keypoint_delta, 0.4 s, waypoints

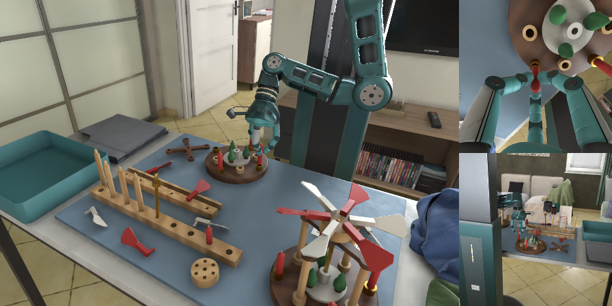R 97 461 787, 0 100 0, 45 0 90, 8, tips 0 -12 152, 11 6 152, -11 6 152. Base. Camera 566, 0 52 86, 100 -1 0

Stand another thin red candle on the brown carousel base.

R500508499503501508496501493t500513493i481491488m519489488 B500500500
